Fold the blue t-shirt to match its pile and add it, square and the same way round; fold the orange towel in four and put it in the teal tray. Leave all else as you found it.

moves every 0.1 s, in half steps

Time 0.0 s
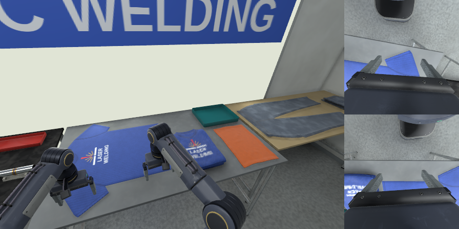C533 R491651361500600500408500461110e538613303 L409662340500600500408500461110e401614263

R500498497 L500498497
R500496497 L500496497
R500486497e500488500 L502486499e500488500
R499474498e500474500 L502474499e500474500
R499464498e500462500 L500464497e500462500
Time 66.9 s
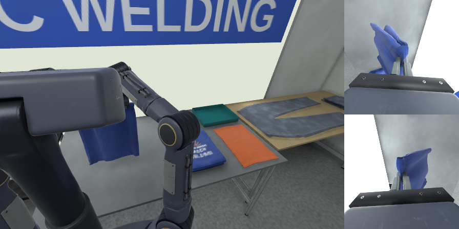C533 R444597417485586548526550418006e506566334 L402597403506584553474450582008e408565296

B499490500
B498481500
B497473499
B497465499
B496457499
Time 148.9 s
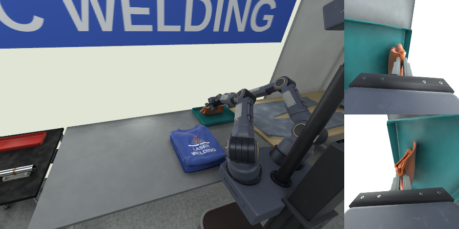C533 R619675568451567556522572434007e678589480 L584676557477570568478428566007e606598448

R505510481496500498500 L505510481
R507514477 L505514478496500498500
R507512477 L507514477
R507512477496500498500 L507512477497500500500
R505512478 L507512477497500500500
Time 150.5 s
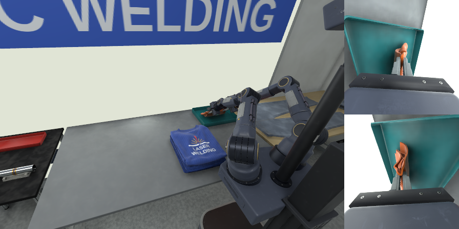C533 R622682559452570552523568430007e683588479 L588683548479573565477432570007e609595445

R503510482495500497500 L502512480495500497500
R507516477493500498500 L506518475492500496500
R507520474492500496500 L506520475490500498500
R507524474490500498500 L506522475490500498500
R504522476492500496500e484500503 L504522476492500496500
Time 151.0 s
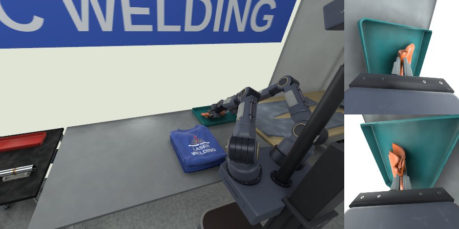C533 R623687554453574548524563426007e682588479 L589688543481578560476437574007e609594445

R507524477492502496500e484502503 L504522479493500498500
R505522478493500498500e487504503 L505522481493500498500
R506522482493500498500 L506524479493500498500
R504518486 L503518485
R501512489496500498500 L501514489496500498500
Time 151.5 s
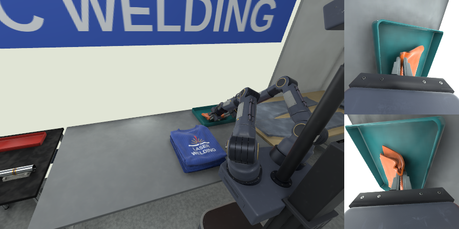C533 R625693549455578544525558423007e680589480 L591694538482581556475441577007e609595446

hold
hold
hold
R500498497499502498500 L499498496497500500500
R501500494496502498500 L499500496497502500500e497504503
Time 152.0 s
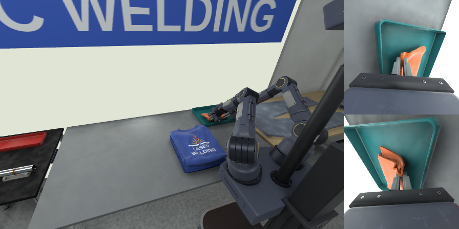C533 R625694549456579543525557422007e679589480 L591695538483582554474443578007e608595446

R499502493493504498500 L497500497494504499500e491504505
R501502492490504498500 L500502497490506498500
R502502490490506498500 L499502498489506496500
R502502490490506498500 L500502497490506498500
R504502489489506496500 L500502497490506498500
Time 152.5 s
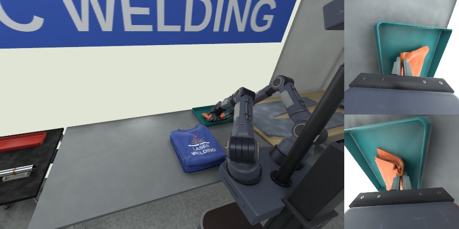C533 R626695547459583539523550417007e673586479 L591696538487586549478450583007e604595448

R504502489489506496500 L502500499490506498500
R502502490489506496500 L499502498489506496500
R502502490487506497500 L500502497487506497500
R502502490490506498500 L500500497490506498500
R502502490490506498500 L499500496490506498500
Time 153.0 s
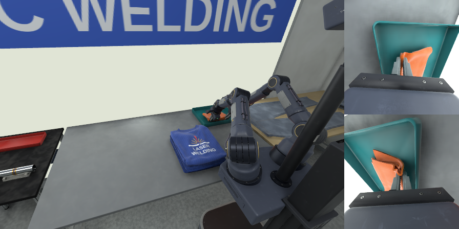C533 R627696546463587533520542412007e666585478 L591696538491590542481457588007e598597450

R501502492493506498500 L499500496493504498500
R501500494496504498500 L499502498494502499500
L500500497497502500500
R500498497497500500500
hold
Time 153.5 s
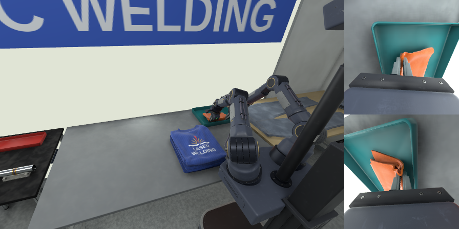C533 R627696545464588531518539410007e663585478 L592697538493592538482461590007e596597450

R500498497
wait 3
R502498496 L500500497
hold
hold
L499498498
hold
R500498500500500500514 L499498498500500500514
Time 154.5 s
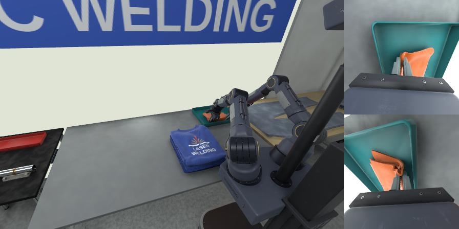C533 R627696544464588531518539410007e663585478 L592697538493592538482461590007e596598450

R498496501 L497496500
R497496503 L497496503
R497496503 L495496504
R497496503500500500500 L497496503
hold
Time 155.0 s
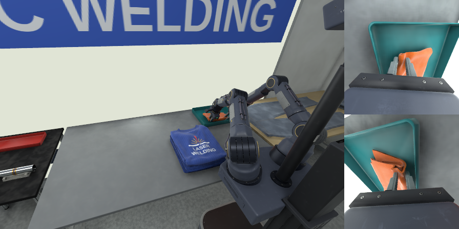C533 R627696546464588531518539410021e663585478 L591696539493592538482461590021e596598451

R499494496 L499494496
R501486492 L499486493
R503474487 L502476490
R504464486 L504464486
R503460485 L505458483501500502500
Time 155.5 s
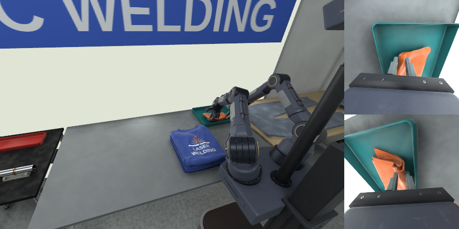C533 R627692544464588531518539410021e664581476 L592692537493592538482461590021e596594449

R501454492503498500500 L503454485501498502500
R499454496503496500500 L501456489503496500500
R499454498506494501500 L501454492503494500500
R499460498504494502500 L499460493504494502500
R499468498503494500500 L501470494503494500500
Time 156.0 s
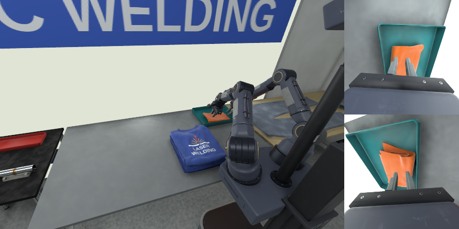C533 R628680543462587532520542412021e666573471 L592681535490591540480459589021e599585445

R500480500 L499480496503496500500
hold
hold
hold
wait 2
R498500501502498499500
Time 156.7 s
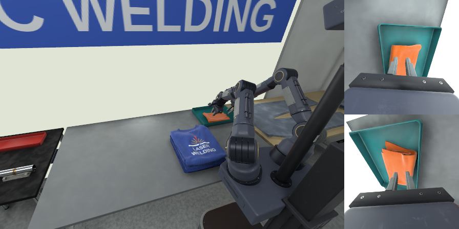C533 R628678543462587532522542412021e666572471 L592679535489591541478457588021e599583444

R498502504503494495503
R499506511504488489500
R499508518505484483507e462520507
R500512526506480479500e453526509
R500514528508476475503e452532510
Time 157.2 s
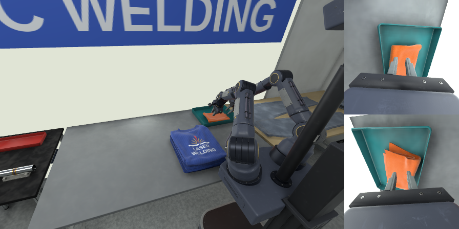C533 R628680548468589531536542417028e660575472 L592679535489591541478458588021e599583444

R501516530509474472500e456536512
R499516531509474472503
R501516533509474472500
R501516533507476474504
R501514533507476474500
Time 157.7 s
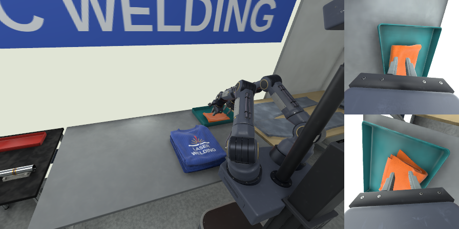C533 R628685557483593532564535432038e650585475 L592679535489591541478457588021e599583444

R499514534509474472503
R501514533510474474500
R501514533510474474503
R501514533510474474500
R501514533508476475503
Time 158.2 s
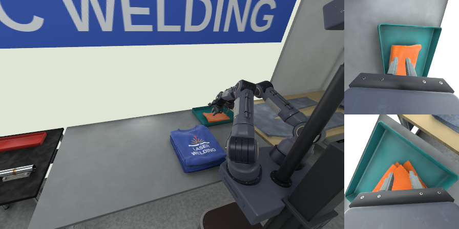C533 R628689566497593537585522452044e644596477 L592679535489591541478457588021e599583444

R501514530507478477500
R500510526506482479500
R500504516504486486500
R499502508504492492500
hold
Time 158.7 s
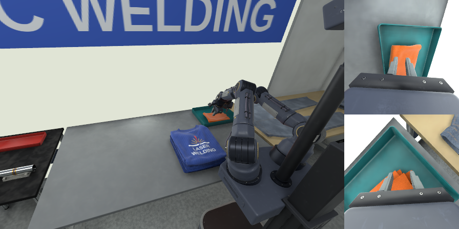C533 R628692572506591541594509466047e641606478 L592679535489591541478457588021e599583444

hold
hold
hold
R500504497499498498500
R500512497
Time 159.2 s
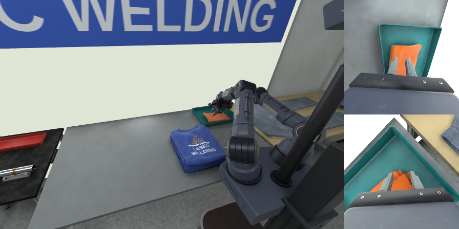C533 R628693572506591541594508467047e641607478 L592679535489591541478457588021e599583444

R499520496499500496500
R499522496499500496500
R499520496499500496500
R502516496499500496500
R499508496
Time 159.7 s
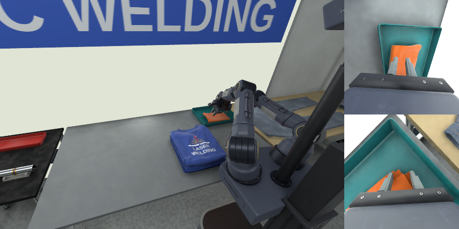C533 R628698572510591540594504467047e640613479 L592679535489591541478457588021e599583444

R500502497
hold
hold
hold
R499500498
R499502498
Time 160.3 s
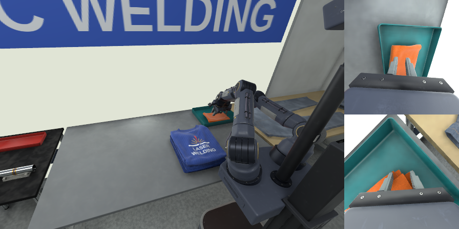C533 R628699572510591540594504467047e640613479 L592679535489591541478457588021e599583444

R502504499
R502502499
R502504499
R500504500
hold
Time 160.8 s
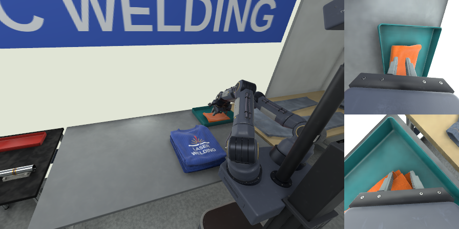C533 R628700573510591540594505467047e641615479 L592679535489590541478457588021e599583444

hold
hold
R502504496
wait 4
R502504496
hold
hold
hold
R502506496
hold
hold
R502506499499498498496
hold
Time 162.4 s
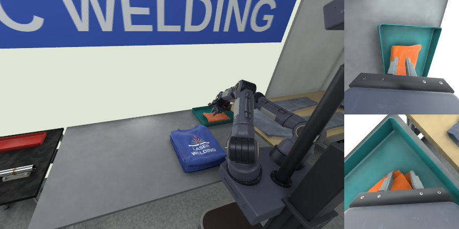C533 R628700574509591540595504468047e641616479 L592679535490591541478457588021e599583444

R504504499498498501493
R504504499500496503500
R506506501500496500495
R506504501500496500500
R504504499500496500496
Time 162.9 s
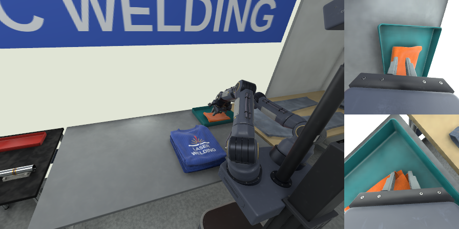C533 R628700575506591541596506471032e643616480 L592679535490591541478457588021e599583444

R504504499500494500500
R503504500500494500496
R504504502500494500500
R506504501500494500497
R506502501500492503500
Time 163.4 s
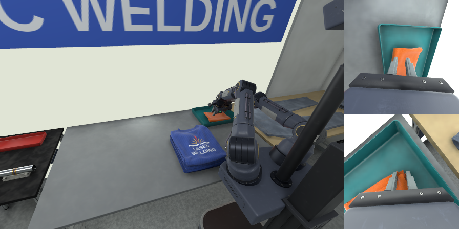C533 R628700576503591541597507477025e644616481 L592679535490591541478457588021e599583444

R506504501500492503495
R506504501501492502500
R503504500501490502496
R503504500500488503500
R503504500498490501500
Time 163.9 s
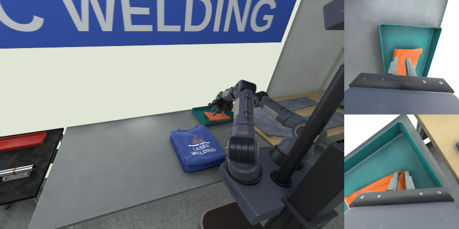C533 R629700577497591542598510486017e647615482 L592679535490591541478457588021e599583444

R504504499500494500500
hold
hold
R502498496
hold
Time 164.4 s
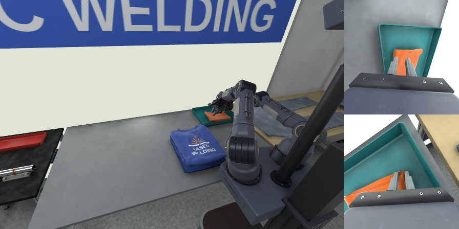C533 R629700577496591542599510487017e648615482 L592679535490591541478457588021e599583444

R501494494
R501490494500500500505
R501484494
R502480493500500500516
R499474493
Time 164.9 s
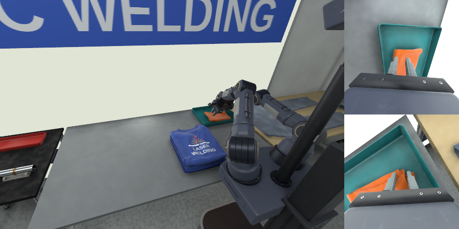C533 R629697576496591542599510487033e648611482 L592679535489591541478457588021e599583444

R499468493500500500520
R500466490
R501462492500500500519
R500460490
R501460492500500500519
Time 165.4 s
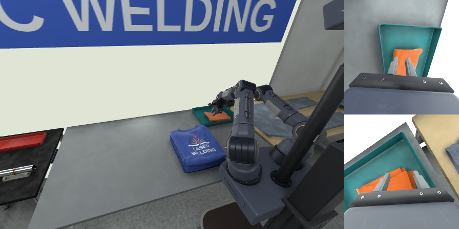C533 R630688575496591541599510487073e648603480 L592679535489591541478458588021e599583444

R501466492
R499474493
R498484494
R499492496
hold
hold
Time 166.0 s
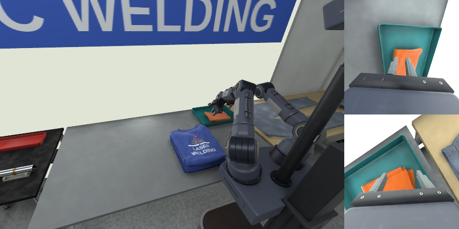C533 R630683574496591541599510487082e648598479 L592679535489591541478458588021e599583444

R497500497502500499500 L501500502500500497496
R495504494503502497495 L501502507501498494490
R491512492505504493500 L501506514500498490500
R490516490507504492491 L506512521500496484487
R488520492509504492500 L506518523499496480500
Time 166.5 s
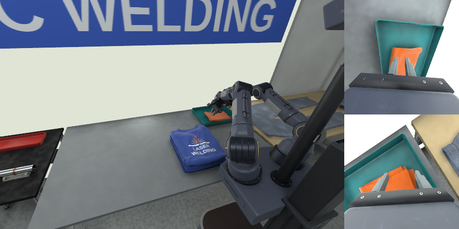C533 R628686573500590544599507486073e645598478 L593680538495591541474459587011e596586446

R492522493509504492495 L506522521499496480489
R496522495509504492500 L507524518501496482500
R497524497509504492500 L507528515501496482500
R500524500509502492500 L505530509500496484500
R500526503506502495500 L504532505501498489500
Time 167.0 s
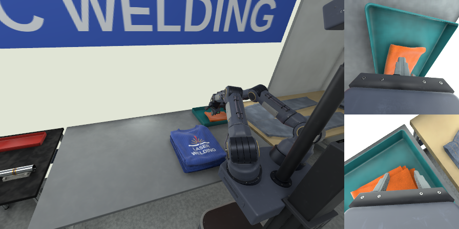C533 R627692573507586551599502483068e638602476 L595687543508591540464465586000e588594451

R502526506 L503536503
R504524512 L501536502500500497500
R503518510 L500530497
R502514506 L500518497
R500504503 L500508497
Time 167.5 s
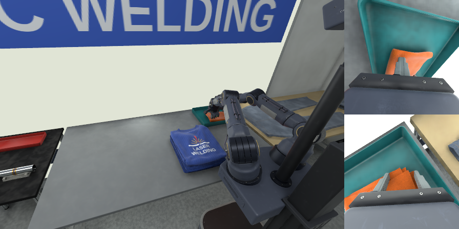C533 R627698575508585552598501482068e638610477 L595696544511591541463466586000e586601453

hold
hold
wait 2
R502500499 L499500498
R502502499 L500502500
R500502500
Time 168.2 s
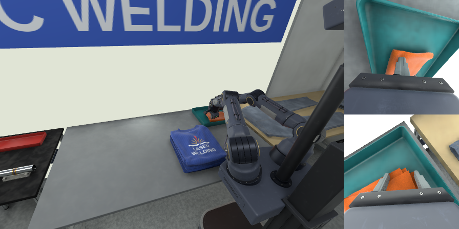C533 R628699576508585552598501482068e638611478 L595697544511591541463466586000e586602453

R500502500 L500502500
R500502500
hold
R502502499500500500497 L500500497
hold
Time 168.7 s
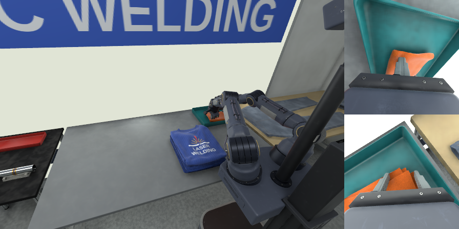C533 R628700576508585552598502482068e639612478 L595697544511591541463466586000e586602453

L500502497
R500502497500500500508
L500500500
R502502499 L500500500
hold
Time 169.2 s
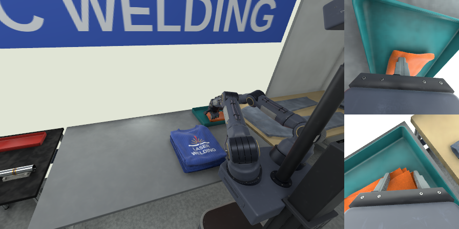C533 R628700577507585552598502483066e639612478 L595698544511591541463466586000e586603453

L499500498
hold
R500502497
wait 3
R500504497 L500502500
hold
hold
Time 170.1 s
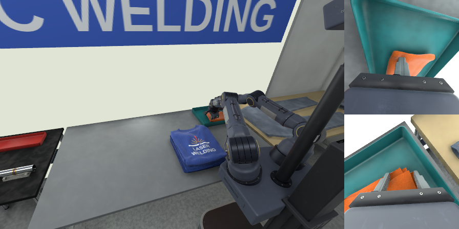C533 R628700577507585553598502483066e639613478 L595698545511591541463466586000e586604454

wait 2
R502504499500502497497 L502502499
R504504499
R506504498500504500493
R506504498500506500500 L499502498
R509504498499506498490
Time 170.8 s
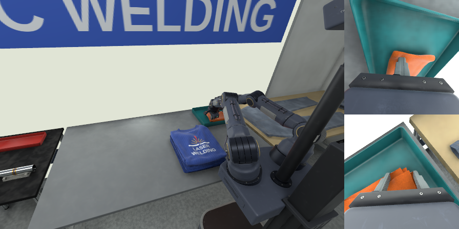C533 R628700577508585553598503481064e639613478 L596698545511591541463466586000e586604454

R507504497499506498500
R509504498499508498496 L500504497
R509504498500508500500
R509504498500508500496
R509504498499508498500
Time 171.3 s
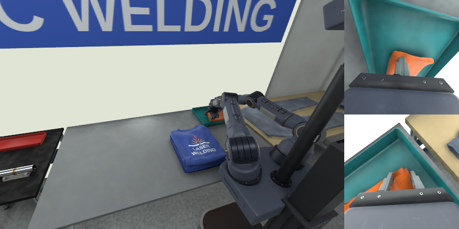C533 R629700577511585552597503475049e639614478 L595698545511591541463466586000e586604454

R509504498499508498497
R510502497499508498500
R510504497500508500496 L500504497
R509504498500510500500
R509504498 L500504497
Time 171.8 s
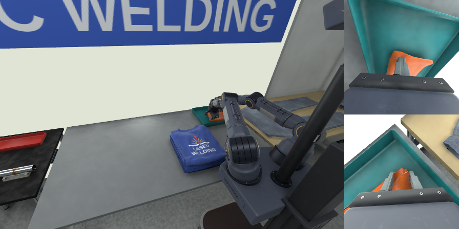C533 R630700578514585551595503468042e638616478 L596698545511591541463465586000e586605454

hold
hold
R506502498500502497500
hold
hold
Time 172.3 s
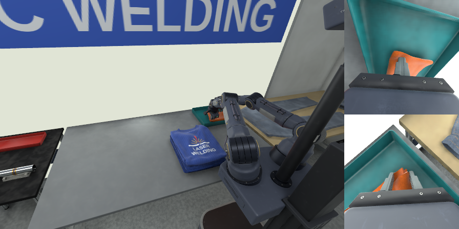C533 R631700578515584551594503467042e638617478 L596698545511591541463465586000e586605454

hold
R506504498500498500496
R504504499500490500500
R504504499499484498493 L500506497
R504504499499482498500
R504504499500480500497 L499504496
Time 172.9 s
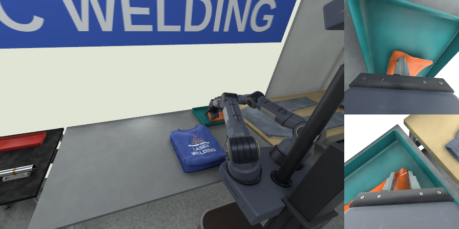C533 R631700578510584553597503476036e640614479 L596698545511591541463465586000e586605454

R503504497498478501500
R503504497499482498497
R503504497499492498500 L499506496
hold
hold
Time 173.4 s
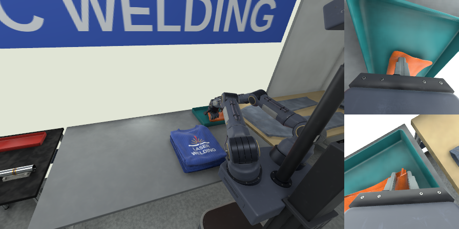C533 R630700578504585553599504488031e643612480 L596698545511590541463465586000e586605454

R505502496 L499502496
R503498495 L499500496
R503494495 L499496496
R503490495500500500507 L498492494
R501484494 L499486493
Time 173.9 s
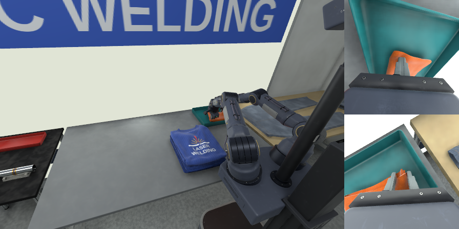C533 R631699578504585553599503487030e643610480 L596698545511591541463466586000e586604454

R499480493500500500519 L499480493
R498474491 L498474494
R498470491500500500531 L497472493500500500522
R498464491 L499464493
R500464490500500500519 L501462492500500500540
